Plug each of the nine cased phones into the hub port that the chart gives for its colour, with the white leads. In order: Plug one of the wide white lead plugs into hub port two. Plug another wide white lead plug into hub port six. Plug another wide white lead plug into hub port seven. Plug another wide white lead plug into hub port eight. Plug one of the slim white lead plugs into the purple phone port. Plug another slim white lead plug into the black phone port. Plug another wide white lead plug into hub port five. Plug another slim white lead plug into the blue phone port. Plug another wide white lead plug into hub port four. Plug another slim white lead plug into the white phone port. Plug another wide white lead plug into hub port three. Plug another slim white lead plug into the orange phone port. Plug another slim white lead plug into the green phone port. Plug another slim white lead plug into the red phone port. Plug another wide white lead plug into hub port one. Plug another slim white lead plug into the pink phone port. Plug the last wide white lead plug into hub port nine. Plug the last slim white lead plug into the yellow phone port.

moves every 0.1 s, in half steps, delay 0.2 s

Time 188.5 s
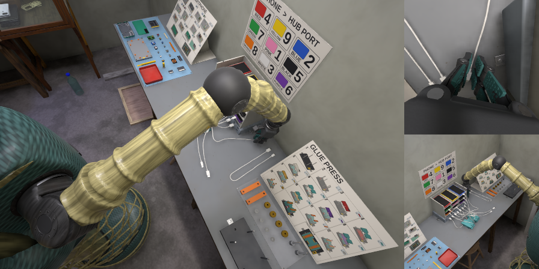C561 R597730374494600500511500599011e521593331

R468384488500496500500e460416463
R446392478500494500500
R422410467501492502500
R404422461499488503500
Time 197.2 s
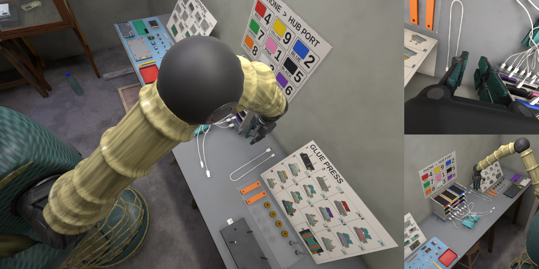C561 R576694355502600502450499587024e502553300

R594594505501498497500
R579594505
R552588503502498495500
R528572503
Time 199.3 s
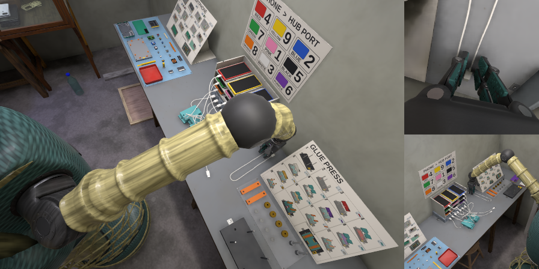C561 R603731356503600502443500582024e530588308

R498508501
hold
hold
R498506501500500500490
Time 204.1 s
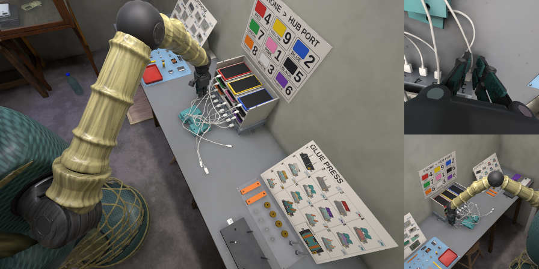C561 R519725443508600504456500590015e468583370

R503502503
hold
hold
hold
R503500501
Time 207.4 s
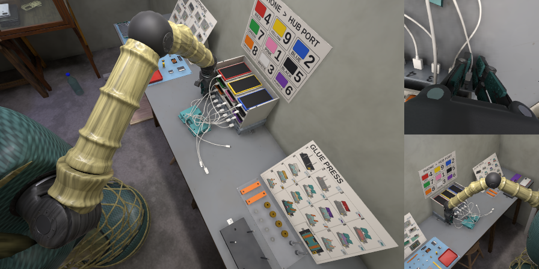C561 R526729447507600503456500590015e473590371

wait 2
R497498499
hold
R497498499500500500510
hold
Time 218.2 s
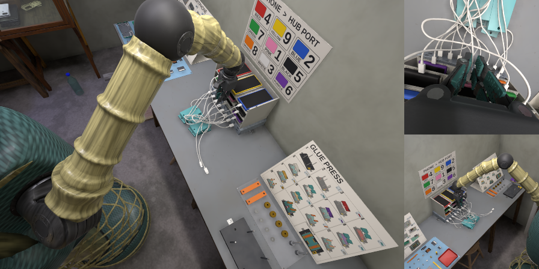C561 R542699414495600498456500590011e486565343

R506500504
R508500503
R509500505
R511500506
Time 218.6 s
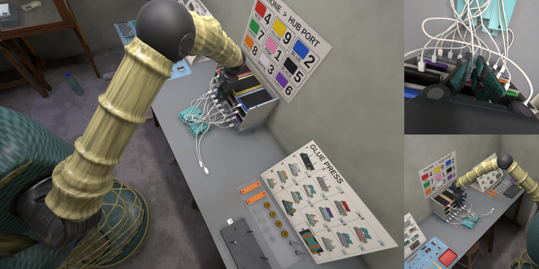C561 R543699415495600497456500590011e487566343

R511500506
R511500506
hold
hold
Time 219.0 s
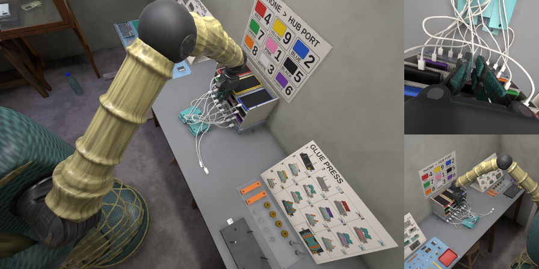C561 R544699415495600497456500590011e487567344

R501500502
R496500500
R495500498
hold
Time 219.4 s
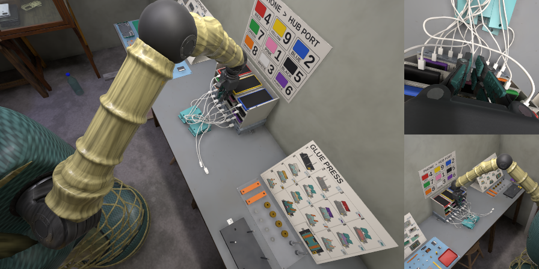C561 R544699415495600497456500590011e487567344

hold
R498498501500500500500
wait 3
R499500498500500500510
hold
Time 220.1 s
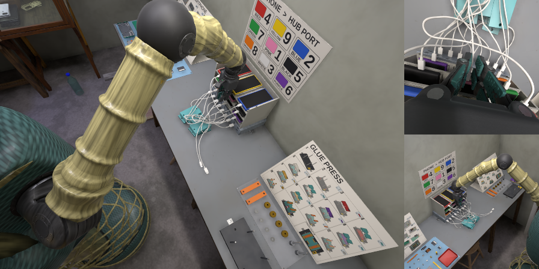C561 R544699416496600498456500590011e487566344

hold
hold
R495494498
R483482492
R467466480500506500500
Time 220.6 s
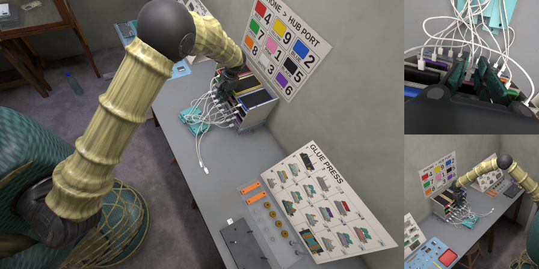C561 R543699415496600498456500590021e487566344

R451450458499516498500
R446448443499524498500
R453460438502530499500
R463476440500532500500
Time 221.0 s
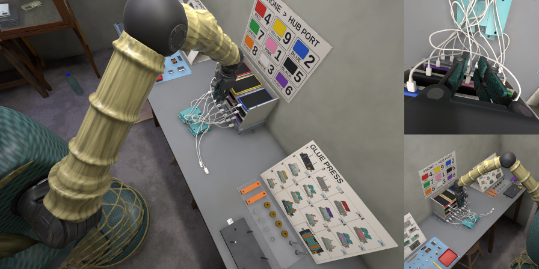C561 R537693411496600498461500592021e480558340

R475486448499530498500
R479492446499532498500
R474498426499542498500
R476508401499554498500
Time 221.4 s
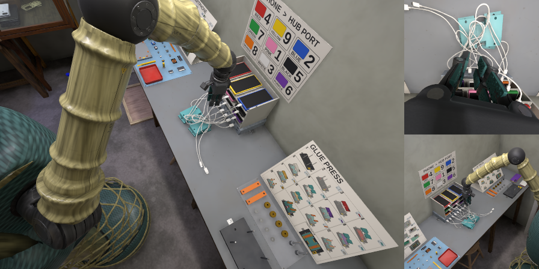C561 R529686398497600500482500598021e469548333

R484518389499560498500
R490526393498558496500
R496528410497548497500
R501524428497538499500
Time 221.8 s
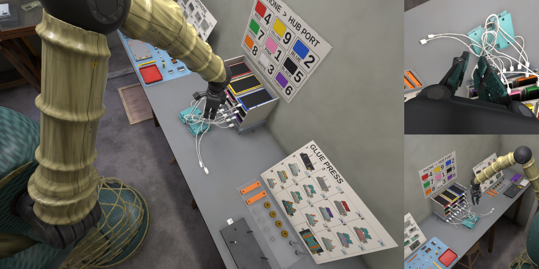C561 R525688378499600501520499598021e460542328

R503522437497532499500
R504528435497534499500
R503538418497544497500
R505548406497550497500
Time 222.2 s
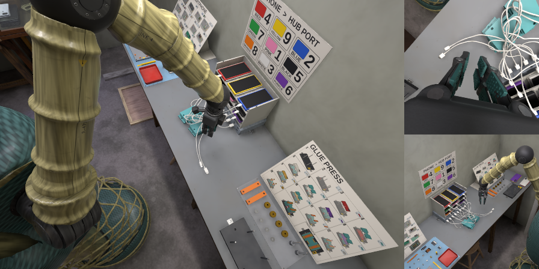C561 R525694361501600500549500587021e458541327

R505552408497548497500
R505550421497540499500
R502542445499530498500
R499542459499522498500
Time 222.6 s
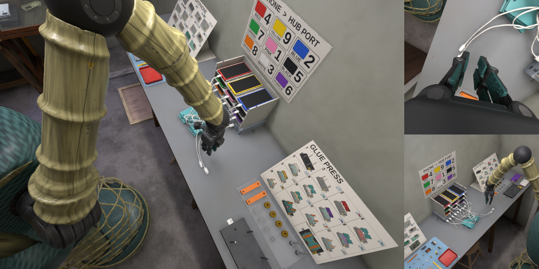C561 R526703342502600498576500565021e464543329

R499550463497518499500
R501562467497516499500
R501570478497512499500
R501566487499508498500
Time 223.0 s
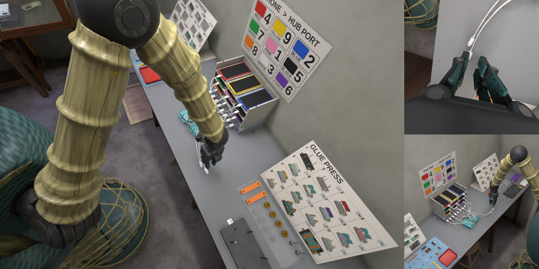C561 R526712333502600497586500551021e473547329

R499546494
R497524499
R498510501500500500500
hold
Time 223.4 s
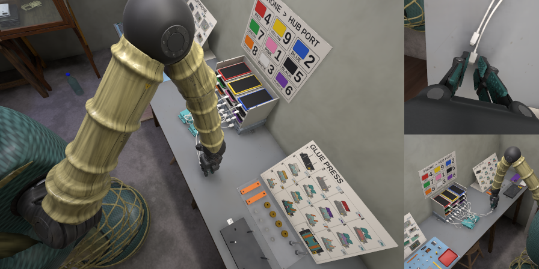C561 R527727328502600496590500544021e486555330

hold
hold
R501506497500502500500
R503512497500504500500
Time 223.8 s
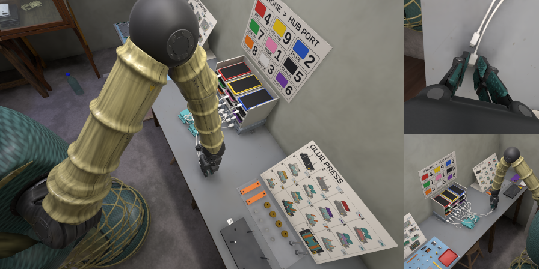C561 R526728328502600496590500544021e487556330

R501516497
R500514500
R501510502
R503504503
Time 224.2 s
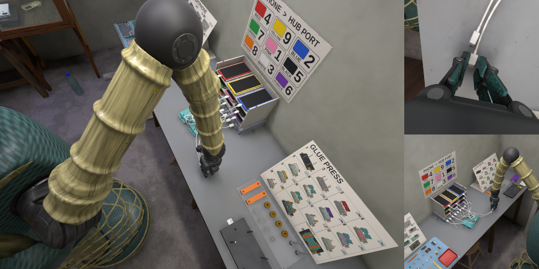C561 R527730328502600496591500542021e490558330

R511500504
R518500507
R523500512
R525500513
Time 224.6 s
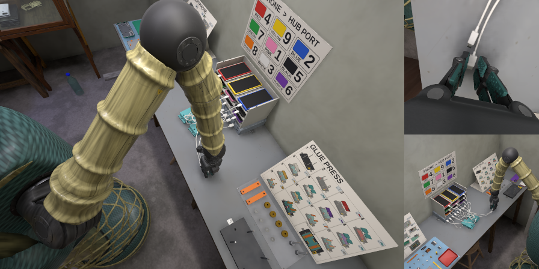C561 R528732328502600496591500542021e491559331

R520500511
R514500507500500500505
R504498505
R495500502
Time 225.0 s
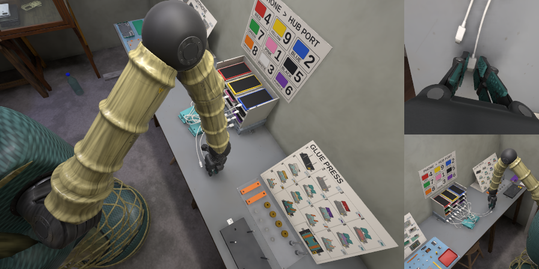C561 R533732331502600496591500542021e491561333

R491500508
R488500516
R487500525
R485500531
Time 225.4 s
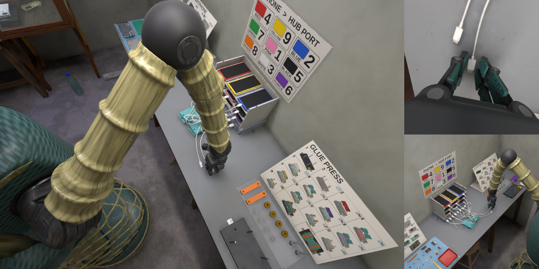C561 R533732332502600496591500542026e491561334

R485500531
R487500525
R491500519
R494500511
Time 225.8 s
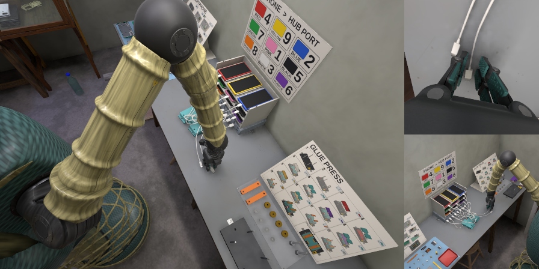C561 R530732338502600495591500542026e487562338

R498500505
hold
hold
hold
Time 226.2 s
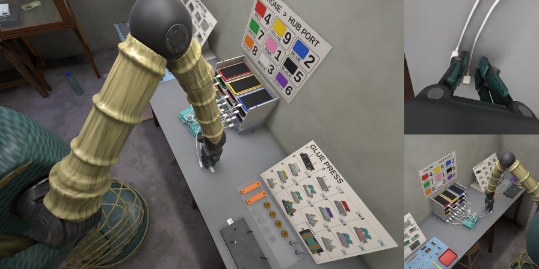C561 R529732340502600496591500542026e485562340

R500500496500496500500
R500500491500492500500
R500500489500492500500
R499502492500494500500
hold
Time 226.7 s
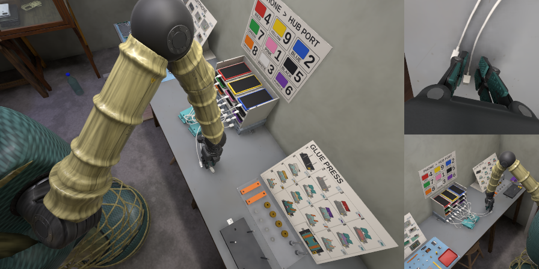C561 R529732340502600496589500545026e486562339

R499504498
R500506500
hold
R500506500500500500490
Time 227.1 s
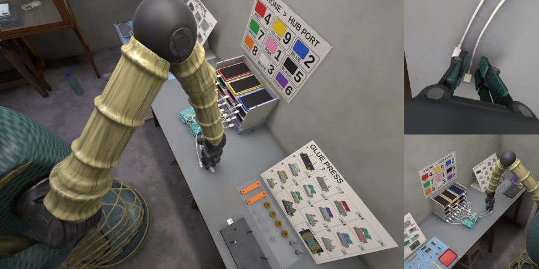C561 R529732339502600496588500547026e487561337

R500506500500500500490
R500506500497500499490
R500504500497500499483
hold
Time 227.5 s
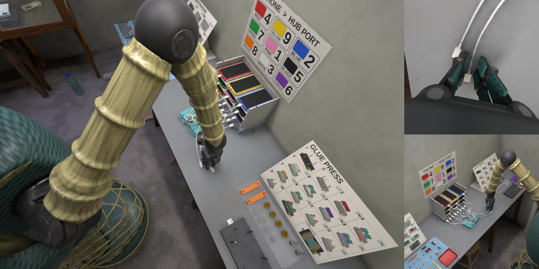C561 R529732339502600497588500547017e488561336

hold
hold
hold
R501484502499498498500
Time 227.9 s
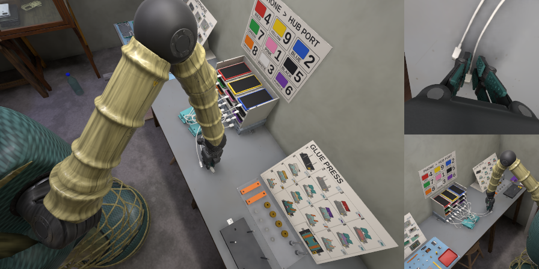C561 R529732339502600496588500547015e487561337

R504464505499492498500
R512452517500472500500
R522454530498450501500
R533466540498432501500
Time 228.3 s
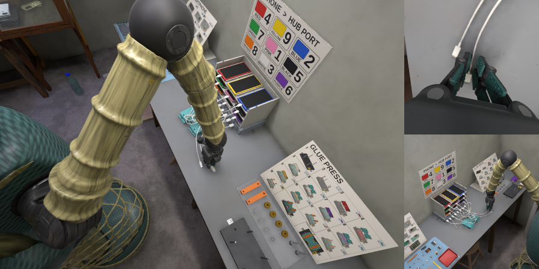C561 R529730339503600496587500549015e484559337

R535480546499424498500
R535486550499424498500
R533486555499422498500
R531490565500422500500
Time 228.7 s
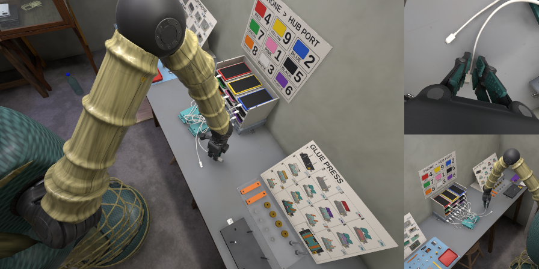C561 R535722346504600497561500579015e482556334

R529496577502422499500
R530506589501424497500e542524490
R531516596501430497500e546534501
R537530580502450499500e549546513
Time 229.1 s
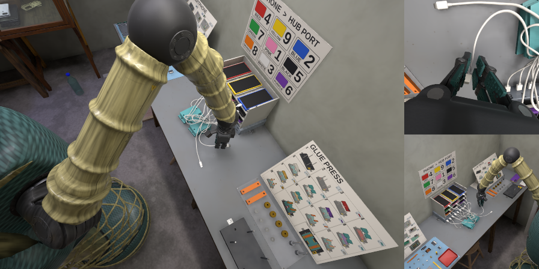C561 R542719361506600500499501600015e488557331

R542540556502470499500e547550517
R535536530
R522524515
R510510507502500499500
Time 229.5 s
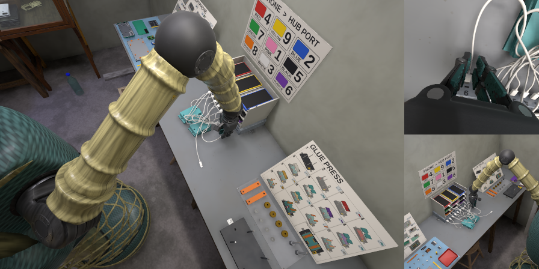C561 R550725378506600502461501592015e498567333

hold
hold
hold
hold
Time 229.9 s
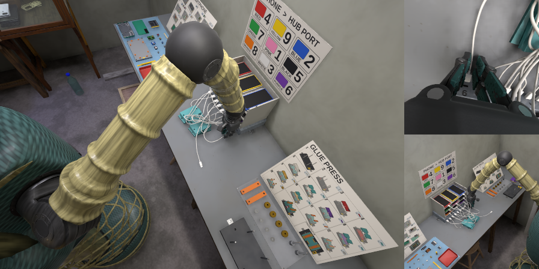C561 R553728380506600503459500591015e501570334

R502500504
R502500505
R504500505
R506500504
hold
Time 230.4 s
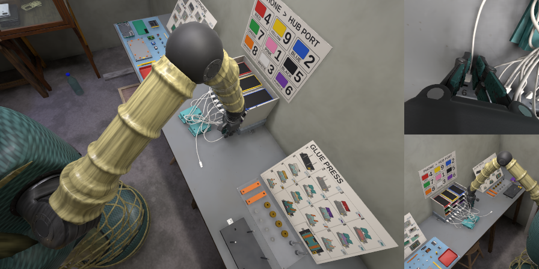C561 R554728381506600503460500591015e501571335

R503500503
R503498503
R503498503
R505498502
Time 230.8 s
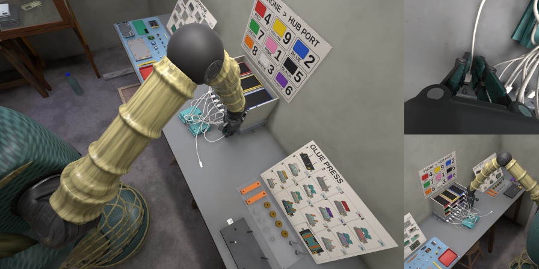C561 R555729381506600503460500591015e501571335

hold
R503498503
hold
hold
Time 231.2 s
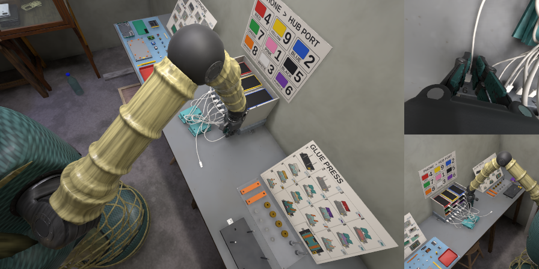C561 R556728382506600503460500592015e502572335

hold
R503498503
R506498504
R509498505
R510498507
R512498508
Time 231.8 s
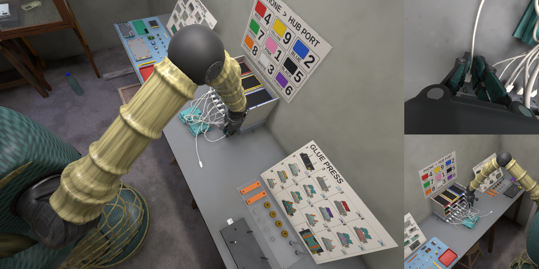C561 R556728382506600502460500592015e502572335

R512498508
R515498509
hold
R509500505
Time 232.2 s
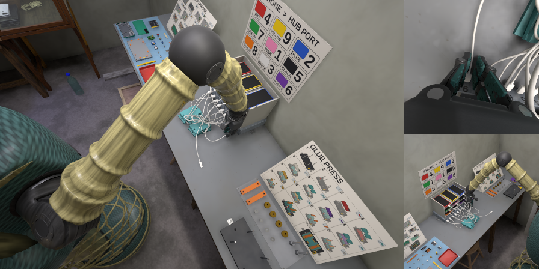C561 R557728382505600502460500592015e503572335

hold
hold
R501500502
R497500499
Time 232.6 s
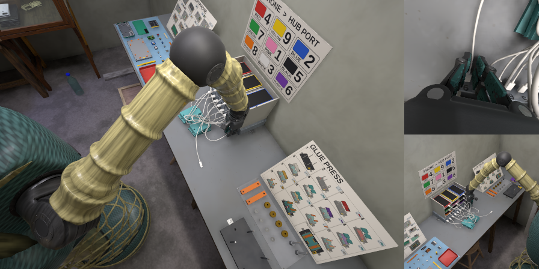C561 R558728382505600502460500592015e503573335

R495500498
hold
hold
R498498501500500500500
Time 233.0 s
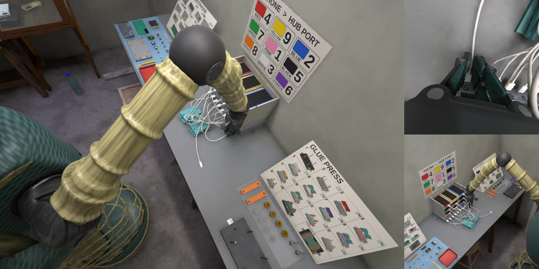C561 R558729382507600503460500591015e502572335

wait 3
R499498498500500500510
hold
hold
R498500501
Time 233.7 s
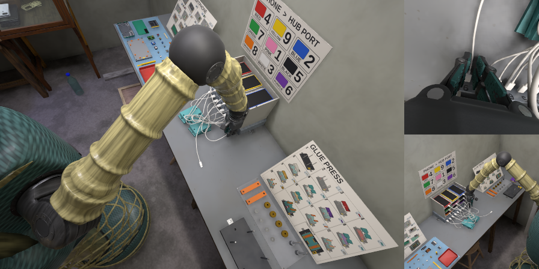C561 R557728382507600503460500592020e502572335

R495494498
R483480492
R468464481500506500500
R453450464498520501500
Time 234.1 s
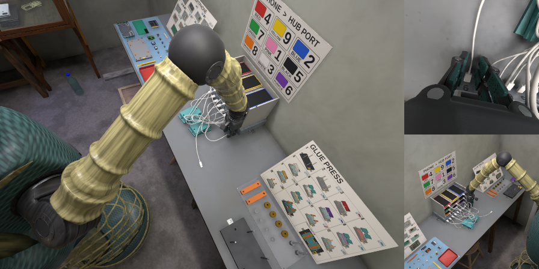C561 R557728382507600503460500592025e502572335

R451448454499532503497
R463464455499536503500
R476482460500538504500
R479492463498540505500
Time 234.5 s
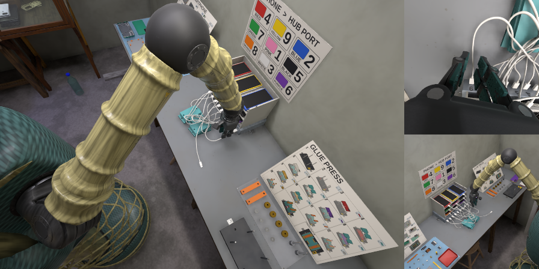C561 R548718374506600502475500597022e493561331

R474494461498546505500
R462494453500560504500
R451496449501570506500
R445498450501574506500
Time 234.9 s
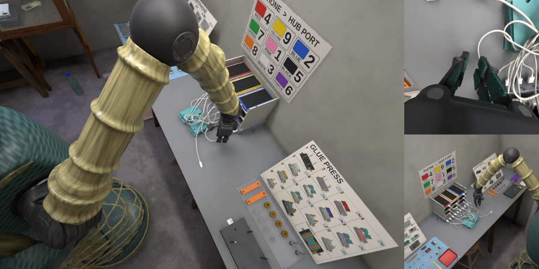C561 R542716365503600500509500600022e487557331

R443502451502574505500
R439504455504574505500
R439506455504572505500
R440510459502568505500
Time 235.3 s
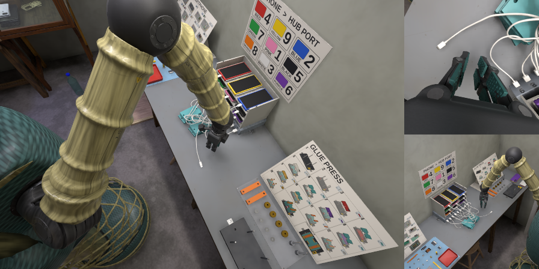C561 R531716354499600501560499580022e480553332

R448522466502560505500
R463542475503544503500
R479552483503526501500
R492544491
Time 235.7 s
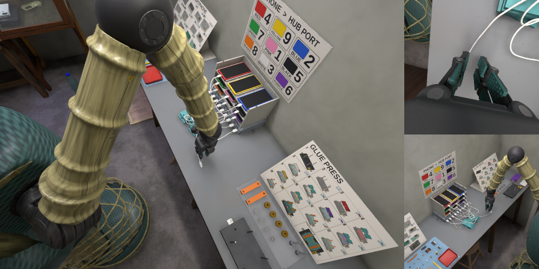C561 R519720346498600505590500543022e477550330

R497528499500502500500
hold
R498502501
hold
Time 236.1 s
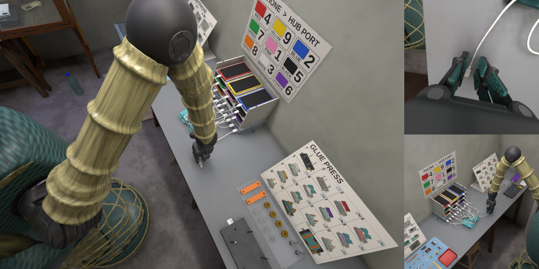C561 R517728345498600506593500536022e486555329

hold
hold
hold
R500500500500504500500
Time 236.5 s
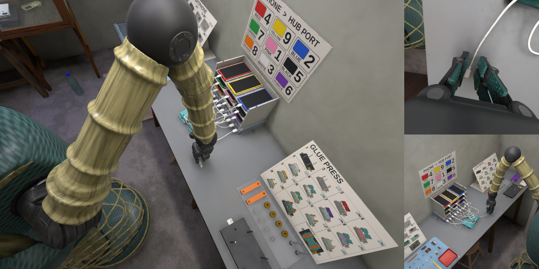C561 R517728344498600506593500536022e487555329

R501504497500512500500
R503506497500514500500
R501506497500508500500
R500506500
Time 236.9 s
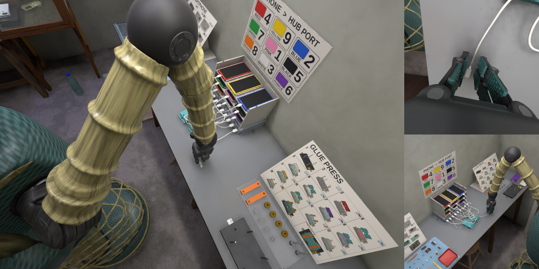C561 R517729344498600506595500531022e487555329

R500508500
R500508500
R498508501
R498508501
